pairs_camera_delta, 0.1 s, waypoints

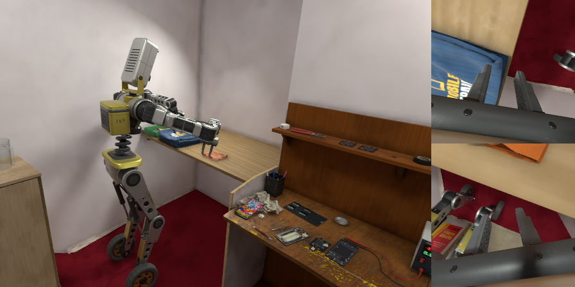R -62 63 1659, -25 90 36, 94 31 -13, 38. L -279 -94 1845, 13 88 46, -69 41 -60, 36. Base. Camera 1492, 6 -95 -32

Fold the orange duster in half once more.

R: position x=+20 y=-11 z=+32 rotation rx=+0.0 ry=-9.6 rz=-5.8 | L: position x=+12 y=+30 z=-35 rotation rx=+2.0 ry=+0.5 rz=-0.9 | base forward=+0 left=+0 turn_left=+0.0
